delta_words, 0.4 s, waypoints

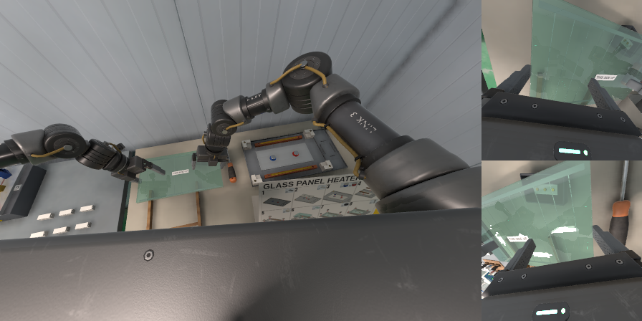R -141 619 322, -32 94 -6, 93 33 18, 110. L -378 619 273, 32 95 6, 93 -33 19, 110. Base. Camera 1551, 0 87 49, 100 0 0

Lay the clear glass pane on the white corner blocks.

R left 7 up 6 near 3 tipleft 1 close 1 L right 7 up 5 away 1 tipaway 1 tipright 1 B517500499
